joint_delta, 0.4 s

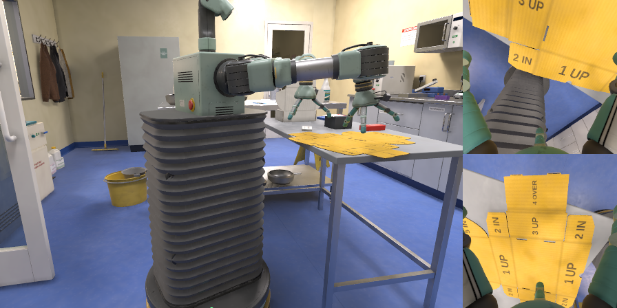R joints 98 46 -96 93 -131 109 44, 566 -311 890, 15 -14 -98, -83 53 -20, 142, tips 0 -109 127, 96 55 128, -96 55 128. L joints 100 7 -93 87 -115 108 0, 483 -42 906, 0 0 -100, 69 -72 0, 142, tips 0 109 127, 93 -53 131, -96 -55 129. Torso joints 261. Base. Camera -436 -991 1071, 48 84 -25, 87 -49 -1

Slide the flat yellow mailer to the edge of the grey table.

R483480500471487479507500t500500500i500500500m500500500 L468436503410467505682500t500500499i503499497m501501499 B500500500
